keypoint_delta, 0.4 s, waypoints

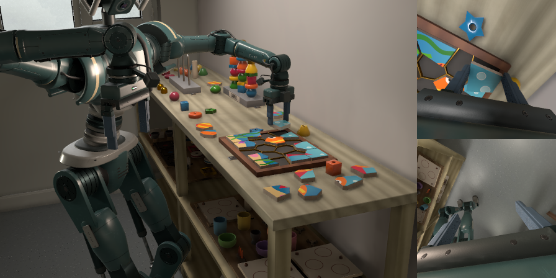R -183 337 998, 0 100 0, -44 0 -90, 110. L 240 533 1700, -1 100 1, 84 0 55, 64. Base. Camera 597, -1 33 94, 100 3 0

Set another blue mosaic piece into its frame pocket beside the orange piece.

R500500500 L500509500499501493503501504 B500500500
